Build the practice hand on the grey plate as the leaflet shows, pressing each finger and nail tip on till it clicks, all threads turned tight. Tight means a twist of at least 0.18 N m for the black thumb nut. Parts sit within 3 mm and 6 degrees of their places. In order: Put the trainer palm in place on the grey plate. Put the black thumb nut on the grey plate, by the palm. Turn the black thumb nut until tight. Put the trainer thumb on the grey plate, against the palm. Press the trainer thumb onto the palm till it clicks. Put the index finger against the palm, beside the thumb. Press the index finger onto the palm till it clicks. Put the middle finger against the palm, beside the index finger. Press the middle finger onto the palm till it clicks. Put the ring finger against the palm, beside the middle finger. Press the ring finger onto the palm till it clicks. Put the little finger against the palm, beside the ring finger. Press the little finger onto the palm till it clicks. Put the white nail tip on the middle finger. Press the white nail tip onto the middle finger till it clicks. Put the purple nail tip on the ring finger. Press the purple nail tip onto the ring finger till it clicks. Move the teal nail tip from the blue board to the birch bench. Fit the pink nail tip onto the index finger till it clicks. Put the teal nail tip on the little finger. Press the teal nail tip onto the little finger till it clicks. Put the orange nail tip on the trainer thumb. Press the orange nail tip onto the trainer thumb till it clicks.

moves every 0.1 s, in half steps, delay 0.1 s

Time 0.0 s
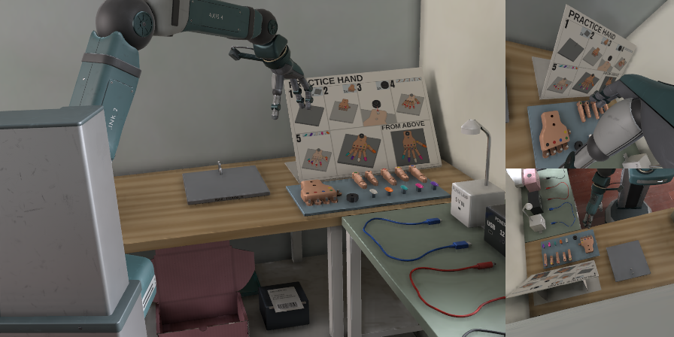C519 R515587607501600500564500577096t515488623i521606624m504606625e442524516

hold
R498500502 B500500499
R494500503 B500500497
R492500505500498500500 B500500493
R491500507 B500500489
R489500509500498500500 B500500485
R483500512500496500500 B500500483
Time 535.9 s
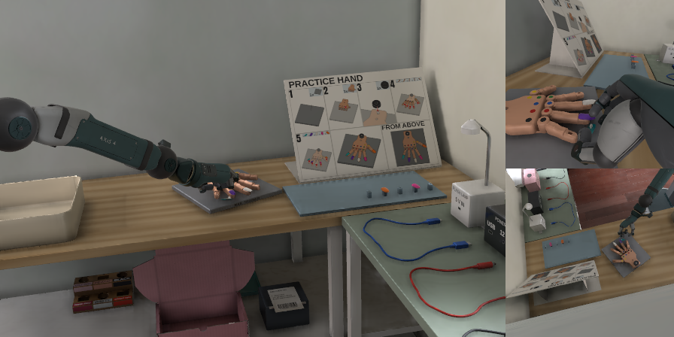C519 R468638613502575566599488512012t518528606i517566608m506543574e384562517

R509498465498502498500
R504500480
R503498492
hold
hold
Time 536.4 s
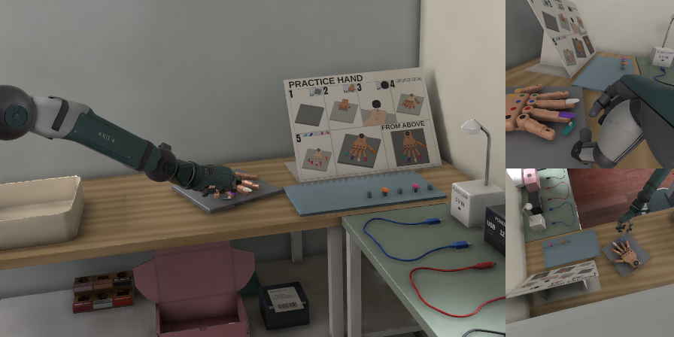C519 R470638607504576565599487510012t518528606i517566608m506543574e384559515

hold
Rt500498504i499504506
Rt500487514i497516515
Rt500473518i497530516
Rt499466512i499533508
Rt499473503
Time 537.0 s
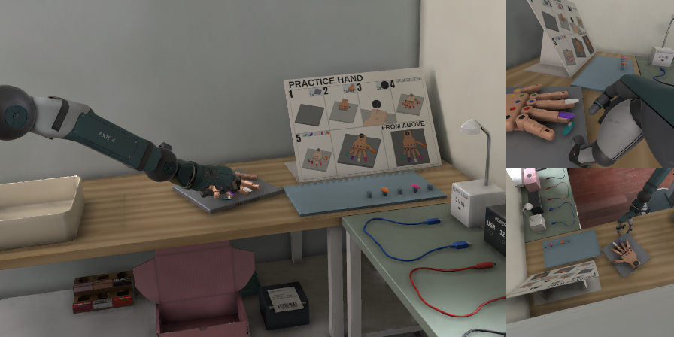C519 R470638607503576565599487510043t518509623i514590625m506544574e384559515

Rt498485499i502510499
Ri501503500
hold
Rt499509501i499494502
R498500502498500504500t500516501i500483501
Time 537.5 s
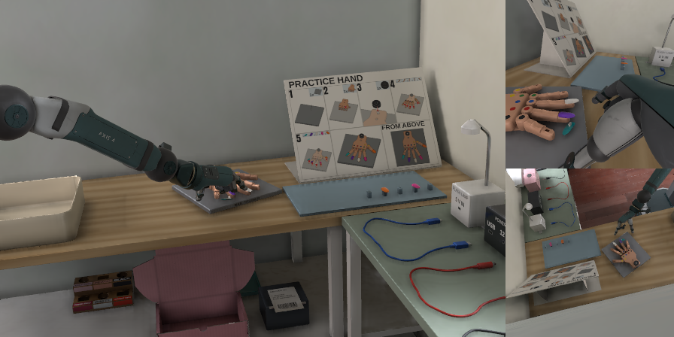C519 R470638607503576565599487510069t515490624i515604624m506544574e384559515

R496500504499502506500t500515501i500484501
R497500506499502508500t500512500i500489500
R499500506499502508500t500512500i500489500
R499498506499502510500t500513500i500488500
R497498506499504510500t500512500i500489500
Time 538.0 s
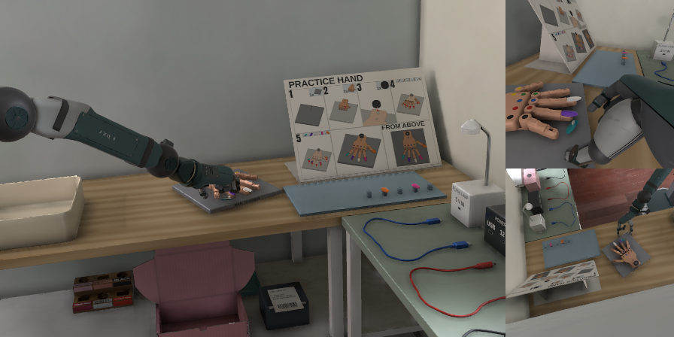C519 R469638608499577564599494509035t515513625i515581626m506544574e384560516

R496498504499502508500t500510500i500488500
R499500506499502506500t500509500i500488500
R499500506499502506500t500509500i500488500
R499502506499502506500t500510500i500494500
R497502506499502506500t500501499i500497499
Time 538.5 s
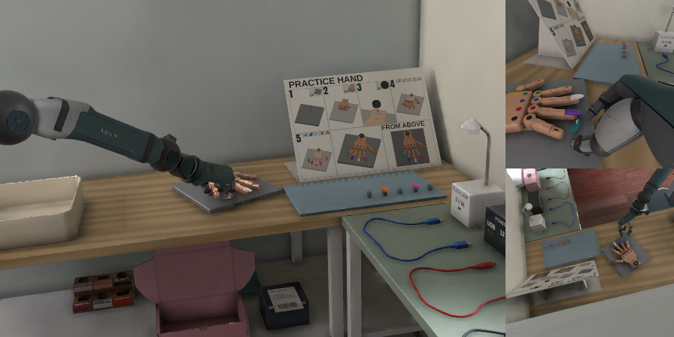C519 R468638610496578563600500507012t515527625i515564626m506544574e384562517

R499502506t500503499i501494499m500500498
R499500506500502504500t500501500i500497500m500500501
R499502506500502504500t500504499i500496499m500500499
R499502506m500500498
R499504506500500502500t500501500i500502500m500500501
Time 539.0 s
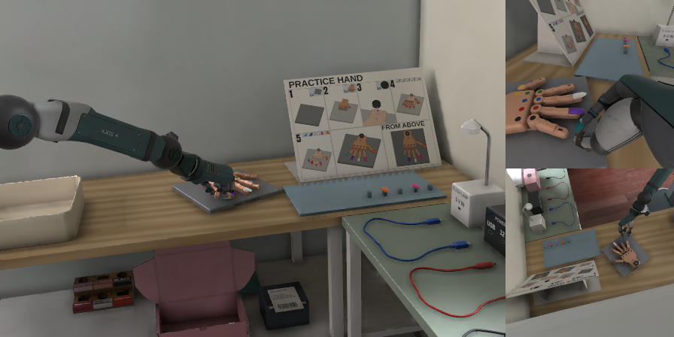C519 R467638611493578563600504506005t516531623i516559624m506544573e384564517

R499502506
R499502506
R499504506
R499504506
R499504506
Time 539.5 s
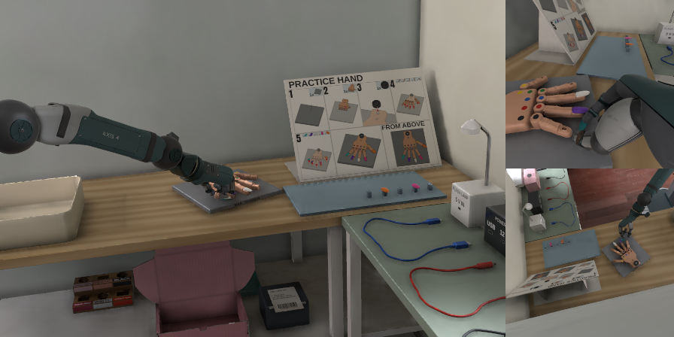C519 R467639613493578563600505506007t515531624i516562625m506544575e384566518

R498504504
R500502502
R500500502500500500500
hold
hold
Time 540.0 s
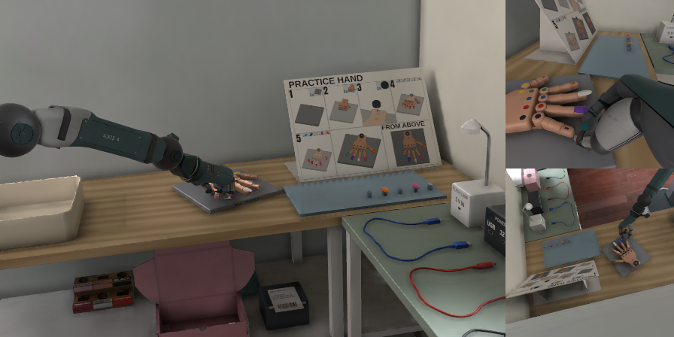C519 R467640614493578563600505506007t515531624i516562625m506544575e384568518

R502504500
R502510500
R500512500
R500512500
R500508500
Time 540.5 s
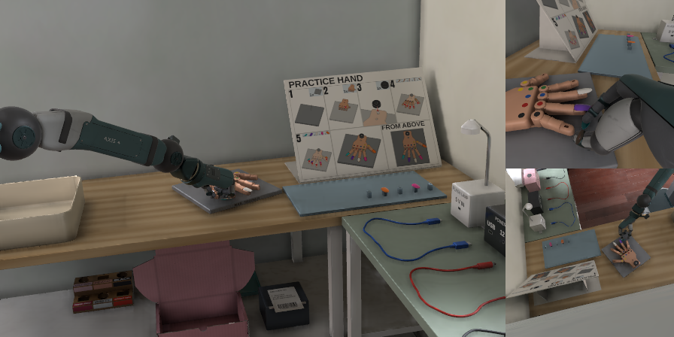C519 R467642614493577563600505506007t515531624i516562625m506544575e384570519

R500506498
R500504498
R500506500
Ri499501501
Ri499502501
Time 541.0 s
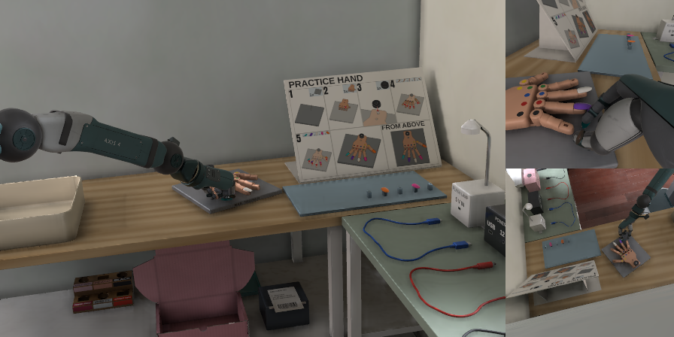C519 R467642614493577563600504506006t515531624i516560625m506544575e384570519

hold
Ri499503501
Ri498504501
R498504500
hold
R496504498
R494504497i499504500
R492504495
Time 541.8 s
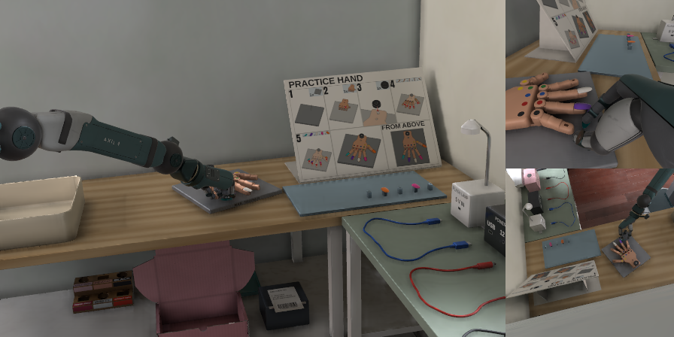C519 R467642614493577563600504506007t515531624i515563626m506544575e384569518

R489504493500500502500i499503500
R487502493
R487500493
R489500491i500499500
R489498491i500498500
